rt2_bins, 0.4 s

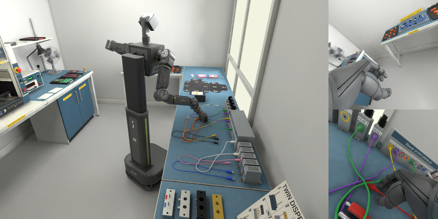R 197 -498 812, 9 3 -100, 25 -97 0, 18, tips 13 24 104, 20 55 105, 5 54 105, -8 34 55, -18 33 50. L 360 559 1032, 8 -2 -100, -29 -96 0, 26, tips 13 -20 104, 20 -59 106, 5 -59 105, -8 -34 56, -18 -33 50. Base. Camera -1114 -1233 1698, 66 59 -46, 66 -75 -1

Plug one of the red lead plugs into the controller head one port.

0 143 132 128 128 128 128 196 128 128 128 128 128 128 128 128 128 128 128 128 128 128 128 128 128 128 128 128 128 173 128 128 128 128 128 128 128 128 128 128 128 128 128 128 128 128 128 128
